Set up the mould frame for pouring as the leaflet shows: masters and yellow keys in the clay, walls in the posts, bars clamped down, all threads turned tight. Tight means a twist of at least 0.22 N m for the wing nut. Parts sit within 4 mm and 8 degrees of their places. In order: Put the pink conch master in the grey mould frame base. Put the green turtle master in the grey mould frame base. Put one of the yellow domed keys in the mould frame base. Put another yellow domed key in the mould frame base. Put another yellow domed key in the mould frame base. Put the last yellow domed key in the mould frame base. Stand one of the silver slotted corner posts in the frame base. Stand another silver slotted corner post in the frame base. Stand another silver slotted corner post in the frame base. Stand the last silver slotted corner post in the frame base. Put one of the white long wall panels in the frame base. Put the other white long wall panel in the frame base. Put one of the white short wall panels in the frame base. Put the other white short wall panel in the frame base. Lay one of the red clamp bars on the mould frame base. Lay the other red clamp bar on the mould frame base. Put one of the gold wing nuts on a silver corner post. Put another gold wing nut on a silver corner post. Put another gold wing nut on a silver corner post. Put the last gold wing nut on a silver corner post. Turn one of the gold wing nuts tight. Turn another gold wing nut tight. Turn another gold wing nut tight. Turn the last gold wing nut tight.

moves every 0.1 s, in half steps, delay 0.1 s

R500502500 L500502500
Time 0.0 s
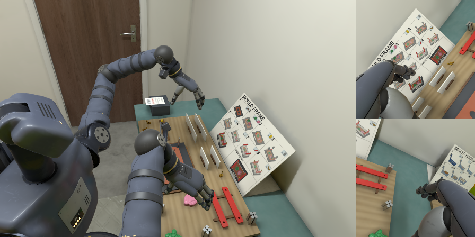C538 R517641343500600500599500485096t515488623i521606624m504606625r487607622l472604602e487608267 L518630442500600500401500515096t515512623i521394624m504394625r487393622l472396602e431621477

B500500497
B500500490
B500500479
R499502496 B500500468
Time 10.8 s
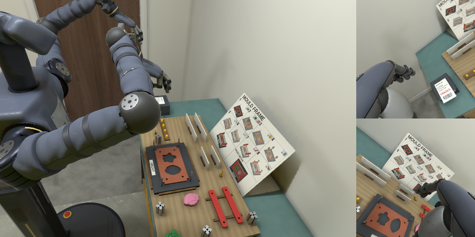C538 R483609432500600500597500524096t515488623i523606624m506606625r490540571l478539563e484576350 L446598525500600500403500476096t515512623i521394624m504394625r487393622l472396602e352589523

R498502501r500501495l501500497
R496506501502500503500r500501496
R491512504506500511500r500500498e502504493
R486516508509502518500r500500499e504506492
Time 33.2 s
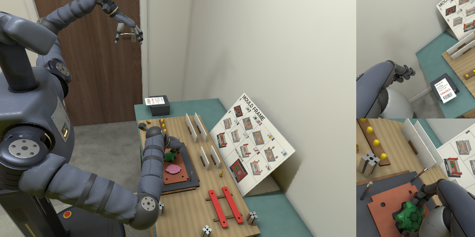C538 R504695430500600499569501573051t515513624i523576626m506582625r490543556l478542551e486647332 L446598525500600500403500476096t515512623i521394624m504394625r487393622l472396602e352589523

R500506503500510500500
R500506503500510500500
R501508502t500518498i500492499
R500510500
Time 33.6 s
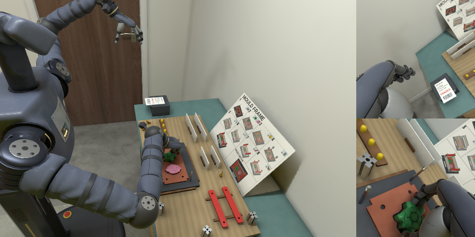C538 R503696431500600500573500568051t515513624i523576626m506582625r490543556l478542551e485648333 L446598525500600500403500476096t515512623i521394624m504394625r487393622l472396602e352589523

R499512498
R500512500
R500508500
hold
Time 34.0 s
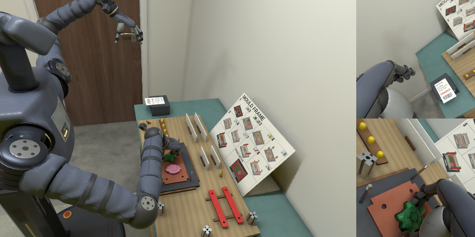C538 R503697431500600500574500568051t514512624i524575625m506582625r490543556l478542551e485649333 L446598524500600500403500476096t515512623i521394624m504394625r487393622l472396602e352589523

hold
Rt501514498i500495499m499493499
Rt500505500i500498500m500498500
Rt500499500i500501500m500501500
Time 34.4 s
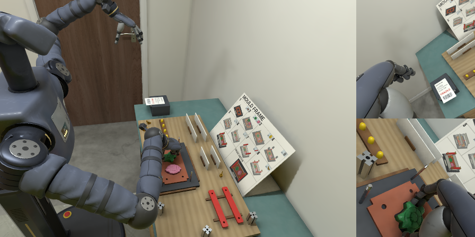C538 R503697431500600500574500568053t514511624i524576625m506582625r490543556l478542551e485649333 L446598524500600500403500476096t515512623i521394624m504394625r487393622l472396602e352589523

Rt500498500i500502500m500502500
Rt500497500i500504500m500504500
Rt500497500i500505500m500505500
Rt500493500i500515500m500510500r500498504l500498504
Rt501495500i500516500m500510500r500499503l500499503
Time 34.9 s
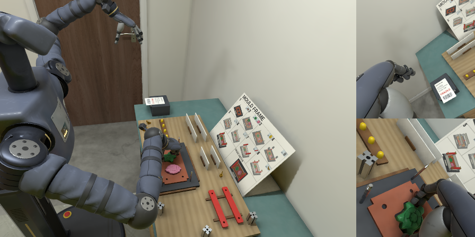C538 R503697431500600500573500568060t514508624i524579625m506586625r490543556l478542551e485649333 L446598524500600500403500476096t515512623i521394624m504394625r487393622l472396602e352589523

Rt501498500i500514499m500509500r500498507l501498506
Ri500505499r500499504l500500503
R500502500i500498500l500500503
R500490500i500495501r500500502l500500502
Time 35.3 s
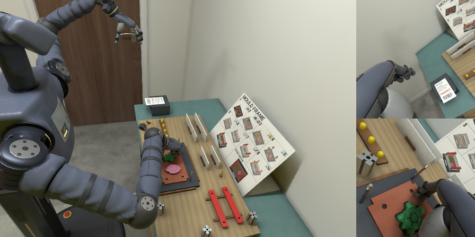C538 R503697431500600500573500568075t515504624i524594625m506595625r490540562l478540556e485649333 L446598524500600500403500476096t515512623i521394624m504394625r487393622l472396602e352589523

R500476500m501501501r500500502
R500470500m500496500r500500502e511476502
R500474500i500499500m500493500r500500502l501500501
R500484500r500500502
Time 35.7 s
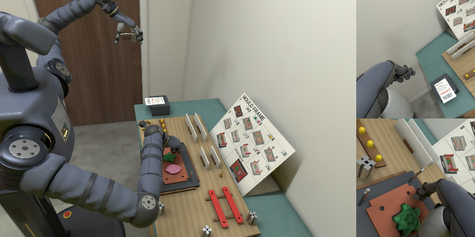C538 R503692431500600500573500568073t515504624i524590626m506594625r490540564l478540558e486645333 L446598525500600500403500476096t515512623i521394624m504394625r487393622l472396602e352589523

R500496500
Rl500499501
hold
R500498500t500504500i500497500m500496500
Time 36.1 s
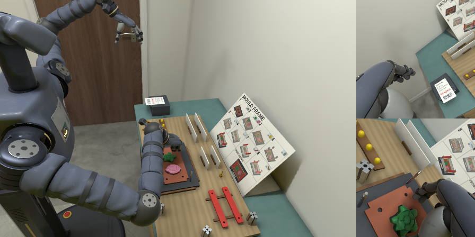C538 R503691431500600499574501568070t515504624i524589626m506590625r490540566l479539559e487645333 L446598525500600500403500476096t515512623i521394624m504394625r487393622l472396602e352589523

R500484500t500512500i500489500m500488500
R499466506500498500500t500512500i500489500m500488500
R498448521500494500500t500511500i500489500m500488500
R496440541500490500500t500510500i500488500m500488500
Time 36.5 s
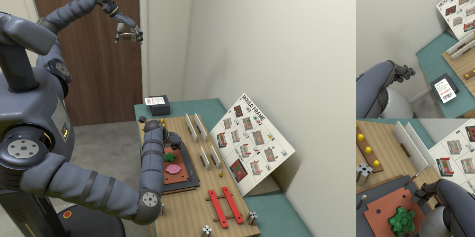C538 R503685432500600500573500569049t515515624i523579626m506578625r490540566l478539560e488642335 L446598524500600500403500476096t515512623i521394624m504394625r487393622l472396602e352589523

R494452568502482499500t500509500i500494500m500495500
R489474588502476499500t500502500i500494500m500495500
R489492598503474498500t500503500e500482580
R490502600503474498500i500497499
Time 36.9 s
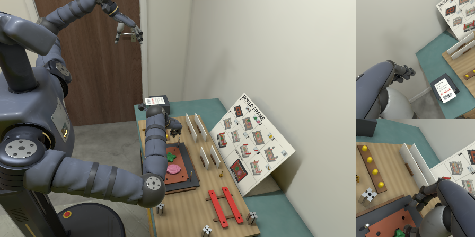C538 R502677448500600500562500578032t515523624i524570626m506570625r490540566l478539560e489638350 L446598525500600500403500476096t515512623i521394624m504394625r487393622l472396602e352589523

R490518593503476498500t500508499i500495499m500496499r500500498l501500498
R490534586503478498500t500502500i500499500m500499500r500500499l501500500
R493554563503482498500i500501500r500500501
R496566538504490499500r500500501l500500501
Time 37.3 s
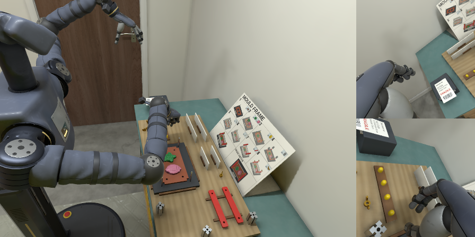C538 R500681468502600502547498588024t515528624i524566625m506567625r490540565l479539559e485639365 L446598525500600500403500476096t515512623i521394624m504394625r487393622l472396602e352589523

R499560516503496500500i500501500m500501500
R500544503
R502524499
hold
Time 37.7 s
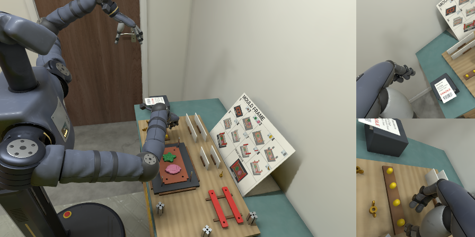C538 R499692471501600503544497590027t515526624i524568625m506568625r490540566l479539560e483644367 L446598525500600500403500476096t515512623i521394624m504394625r487393622l472396602e352589523

hold
hold
R500520497t500501500
R499538496t500506499i500498500m500498500r500500499l500500499e498510497
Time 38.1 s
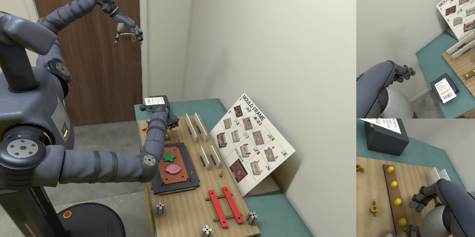C538 R500693471501600503545496589027t515526624i524568625m506568625r490540566l479539560e483645367 L446598525500600500403500476096t515512623i521394624m504394625r487393622l472396602e352589523

R499544496t500501500r500501500l501500500e496512498
R502536499t500506498i500497499m500497499r500500499l500500499
R500524500t500498500i500499500m500499500r500500501l500500501
hold
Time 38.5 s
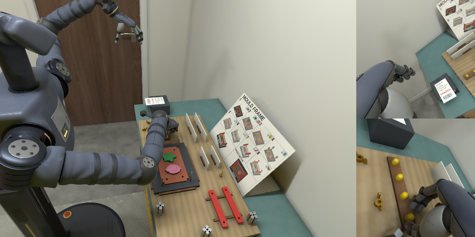C538 R500701470501600503545497589019t515531623i524565625m506565625r490540566l479539559e482648367 L446598525500600500403500476096t515512623i521394624m504394625r487393622l472396602e352589523

Ri500501501
Rt500498501
Rt500502501i500496500m500496500
Rt500504500i500494500m500495500
Rt500505500i500494500m500495500
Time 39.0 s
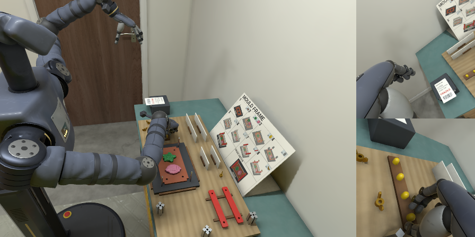C538 R500700470501600503545497589018t515530625i524562626m506563625r490540567l479539560e482648367 L446598525500600500403500476096t515512623i521394624m504394625r487393622l472396602e352589523

Rt500506500i500494500m500495500
Ri500494500m500495500
Rt500505500i500494500m500495500
Rt500501500i500499500m500495500
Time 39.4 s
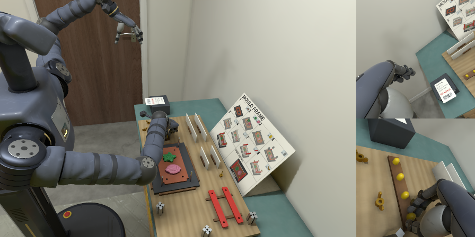C538 R499700470501600503545497589008t515533625i524557626m506557625r490540567l479539560e482648367 L446598524500600500403500476096t515512623i521394624m504394625r487393622l472396602e352589523

Rt500503499i500497499m500499500
Rt500509497i499495498m500498498r500500499l500500499
Rt501514495i498492497m500496497r500500497l501500497
R500500500t501517495i498491497m500494497
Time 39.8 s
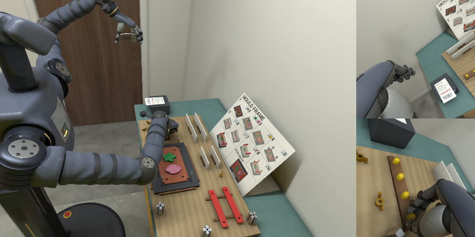C538 R500701470501600503545497589006t515535624i524556626m506556625r490540565l479539559e482648367 L446598525500600500403500476096t515512623i521394624m504394625r487393622l472396602e352589523

R500488500t502515495r500500497l501500497
R500472500m499493497r500500497l501500497
R500460497r500500497
R498454491500498500500r500500497l500500498
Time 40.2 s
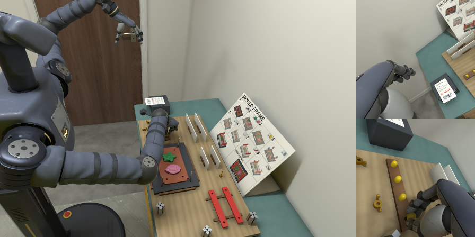C538 R499695470501600503545497589005t515536624i525555626m506556625r490540561l480539555e483645366 L446598525500600500403500476096t515512623i521394624m504394625r487393622l472396602e352589523

R496450481500496500500r500500497l500500498
R493450468500494500500
R489458446500492500500r500501497l500501498e523476445
R484470426500488500500e523480425
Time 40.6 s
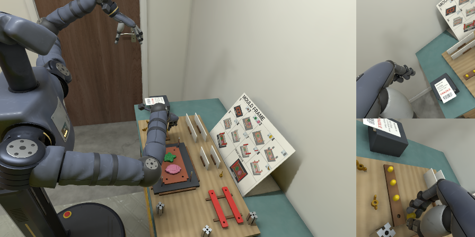C538 R498685463502600503541496591005t515536624i525555626m506556625r491540558l479539553e487641358 L446598525500600500403500476096t515512623i521394624m504394625r487393622l472396602e352589523

R481490409498486501500
R479508403498484501500
R482534416498486501500r499501499l500501499
R486552438500490503500
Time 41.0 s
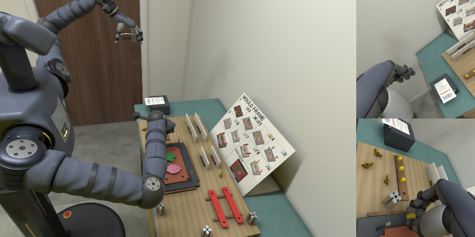C538 R494685444502600503531496595005t515536624i525555626m506556625r490541557l479540552e488642339 L446598524500600500403500476096t515512623i521394624m504394625r487393622l472396602e352589523

R492554466500494503500
R498544487r500502499l500501499
R499526498
R500510500
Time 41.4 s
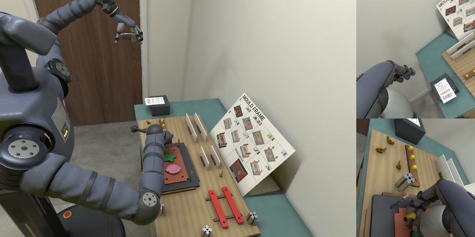C538 R493694440500600503529497596005t515536624i525555626m506556625r490543556l478542551e486646334 L446598525500600500403500476096t515512623i521394624m504394625r487393622l472396602e352589523

hold
hold
R500504500t503514496i497491497
R499510498
R499512498
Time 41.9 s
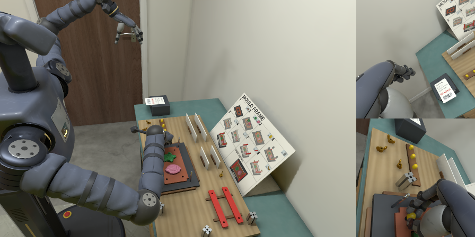C538 R493695440500600503529497596005t515536624i524555626m506556625r490543556l478542550e486647334 L446598525500600500403500476096t515512623i521394624m504394625r487393622l472396602e352589523

R500512497
R502512499
R500512500
R500510500
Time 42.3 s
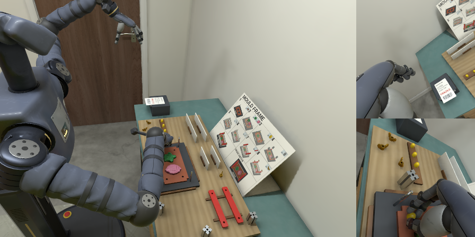C538 R493697439500600503529497596005t515536625i524556626m506556625r490543556l478542550e485648334 L446598525500600500403500476096t515512623i521394624m504394625r487393622l472396602e352589523

R500508500
hold
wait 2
R500502500
hold
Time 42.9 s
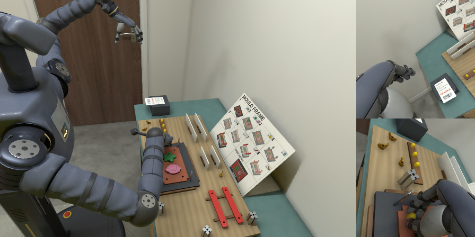C538 R493697439500600503529497596005t515536625i524555626m506556625r490543556l478542550e485648334 L446598524500600500403500476096t515512623i521394624m504394625r487393622l472396602e352589523

hold
hold
hold
hold
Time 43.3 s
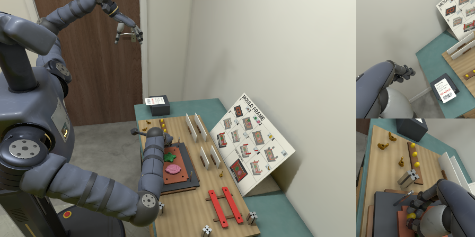C538 R493697439500600503529497596005t515536625i524555626m506556625r490543556l478542550e485648334 L446598525500600500403500476096t515512623i521394624m504394625r487393622l472396602e352589523

R500502500
hold
Rt501511497i498492497m500496498
Rt500504499i499497499m500499499
Rt500499500i500501500m500501500
Rt500498500i500502500m500502500
Rt500497500i500503500m500503500
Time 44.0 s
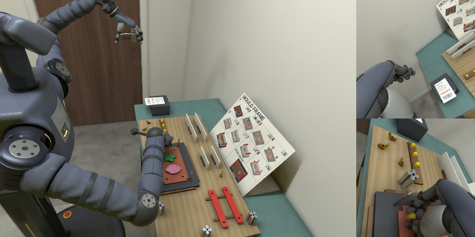C538 R493697439500600503529497596008t515534625i524557626m506557625r490543556l478542550e485648334 L446598525500600500403500476096t515512623i521394624m504394625r487393622l472396602e352589523

Rt500496500i500504500m500504500
Rt500491499i499513499m500511500r500498504l500498504
Ri500510499m500509500r500499504l500499503
Ri500506499r500498507l501498506
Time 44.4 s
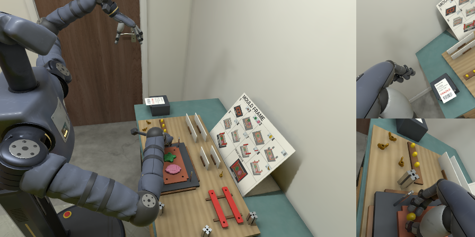C538 R493697440500600503529497596022t515528625i523565626m506565625r490542558l478541552e485648334 L446598525500600500403500476096t515512623i521394624m504394625r487393622l472396602e352589523

Rt500499500r500500504l501499502
R500500500r500500504l500500502
R499490498t500501500r500500502l500500502
R499478498t500501500r500500502l500500503
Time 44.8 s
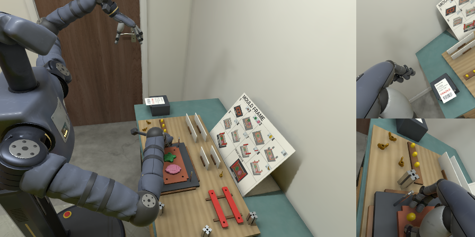C538 R493697439500600503529497596028t515525624i524568625m506568625r490541563l478540556e486647334 L446598525500600500403500476096t515512623i521394624m504394625r487393622l472396602e352589523

R500470500l500500502
R501464502r500499501l500500501
R500458507r500499501l501500501
R501454514500502500500
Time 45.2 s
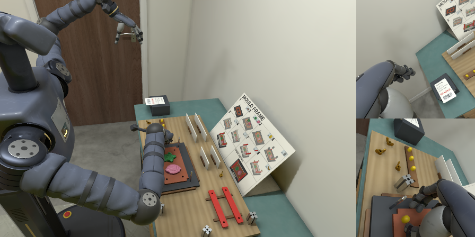C538 R493689440500600503529497596027t515526624i524568625m506568625r490541565l478540559e487644335 L446598525500600500403500476096t515512623i521394624m504394625r487393622l472396602e352589523

R502452529500504500500r500500501
R504456545500504500500
R505468566500508500500
R508480584500510500500e502478586
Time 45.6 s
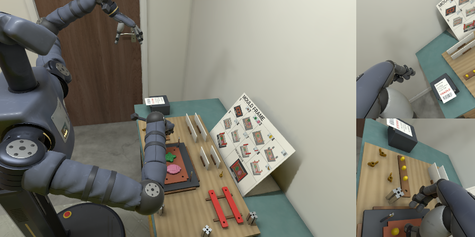C538 R493679447500600503531497595027t515526624i524568625m506568625r490540566l479540559e489640345 L446598524500600500403500476096t515512623i521394624m504394625r487393622l472396602e352589523

R510492596500512500500
R510500600502512499500
R508514600502512499500e479482598
R509528591500510497500e476474591
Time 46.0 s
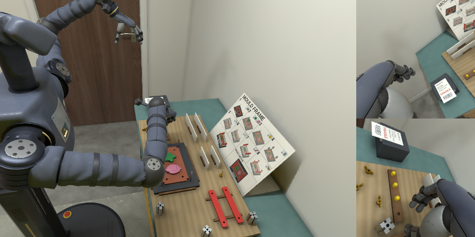C538 R495678468500600503540497592027t515526624i524568625m506568625r490540566l479540559e486636366 L446598525500600500403500476096t515512623i521394624m504394625r487393622l472396602e352589523

R508548567500508497500e475494569
R504564542e475518544
R502560519502502499500
R501544504502502499500
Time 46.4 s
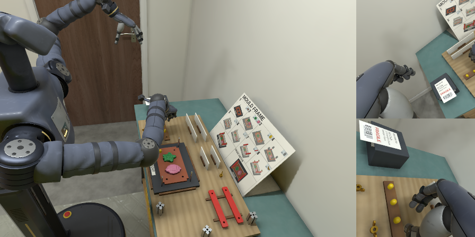C538 R496688481501600502544497590027t515526624i524568625m506568625r490540566l479540559e481638377 L446598525500600500403500476096t515512623i521394624m504394625r487393622l472396602e352589523

R502526499
hold
hold
hold
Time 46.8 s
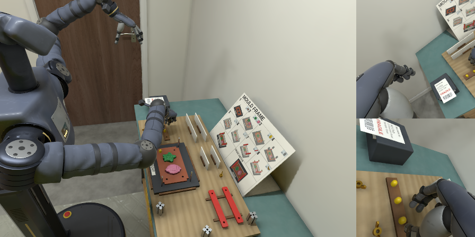C538 R497692481502600503544497590027t515526624i524568625m506568625r490540566l479540559e480640378 L446598525500600500403500476096t515512623i521394624m504394625r487393622l472396602e352589523

R500520500t500502500i500498500m501498500
R500538500t500504500i500499500r500500499
R500544500t500502500i500498500r500499500
R502538499t500504500i500498500m500498500r500500499
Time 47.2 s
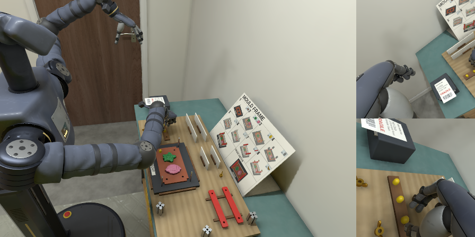C538 R497697481502600503544497590024t515528624i524567625m507566625r490540566l479540559e479643378 L446598525500600500403500476096t515512623i521394624m504394625r487393622l472396602e352589523

R502524499t500499500i500501500m499500500r500500501
Ri500500501
Ri500500501
Ri500499500
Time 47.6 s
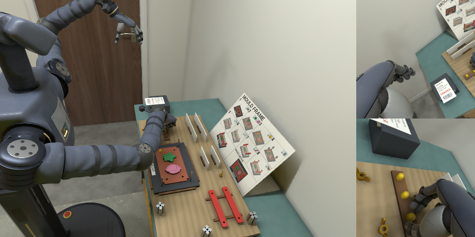C538 R497701481502600503544497590023t515528624i524566626m506566625r490540567l479540559e478644378 L446598525500600500403500476096t515512623i521394624m504394625r487393622l472396602e352589523

Rt500503500i500494499m501496500
Rt500504500i500493499r500500499
Rm500495500
Rt500504500i500496500m500495500
R500502500t500503500i500496500m500495500
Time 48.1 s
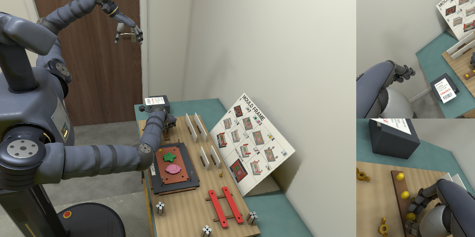C538 R497701481502600503544497590014t515532624i524559625m506562625r490540566l479540559e478644378 L446598525500600500403500476096t515512623i521394624m504394625r487393622l472396602e352589523

Rt500503500i500496500m500495500
Rt500504500i500495500m500495500
Rt500499500i500501500m500495500
Rt500501500i499499500m500499500
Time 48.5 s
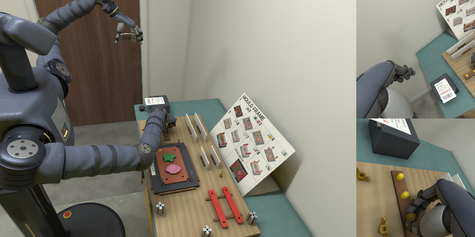C538 R497700481502600503544496590008t515533625i524556626m506556626r490540566l479540559e478644378 L446598525500600500403500476096t515512623i521394624m504394625r487393622l472396602e352589523

Rt501507498i499496499m500498499
Rt501513496i499494498m499497497r500500497l500500497
Rt501511497i499495498m499497498
R500500500t501510497i499495498m500496498r500500497
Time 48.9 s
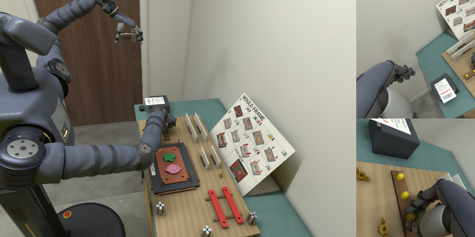C538 R497701481502600503544497590006t515535624i524556626m506555625r490540564l479540558e478644378 L446598525500600500403500476096t515512623i521394624m504394625r487393622l472396602e352589523

R500486500i499494498m500497499r500500497l501501498
R500470500r500500497l501501498
R499460496500498500500t501510497r500500497l500501498
R500454490500496500500
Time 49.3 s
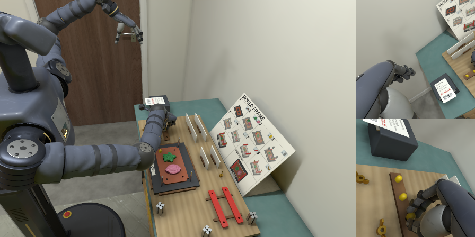C538 R497696481502600503544496590006t515535624i525556626m506555625r490540561l479541555e480642377 L446598525500600500403500476096t515512623i521394624m504394625r487393622l472396602e352589523

R502450479500490500500t502510497m500496498r500501497l500500498e525466473
R503450465500482500500i498493497
R506460438500470500500t502511497l500501498
R507472417498460501500t502512496i498492497m500495498r499501498l500501498
